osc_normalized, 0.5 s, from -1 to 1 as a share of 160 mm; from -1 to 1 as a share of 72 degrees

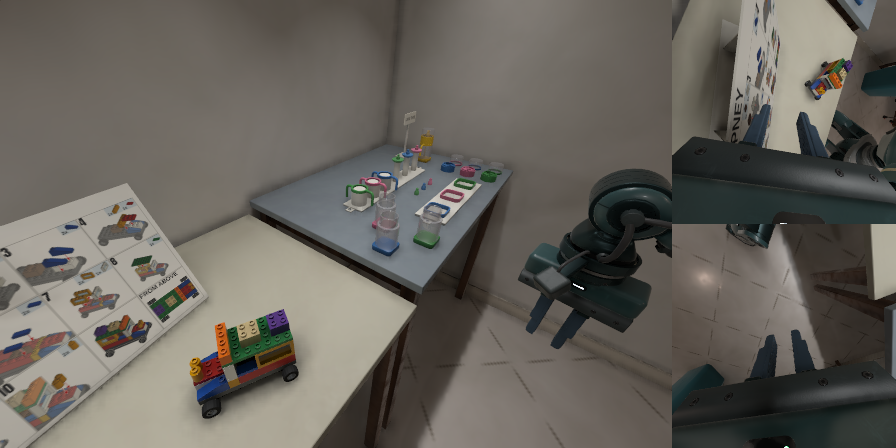R 342 -332 152, 0 0 -100, 82 58 0, 21. L 427 468 281, 18 -53 -82, -56 -75 36, 37. Base. Camera 118 -7 491, 84 -7 -53, -8 -100 0

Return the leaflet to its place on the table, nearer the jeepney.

[0.000, 0.000, 0.000, 0.000, 0.000, 0.000, 0.61, 0.265, 0.432, 0.076, -0.178, -0.058, 0.124, 0.32, 0.000, 0.000, 0.000]
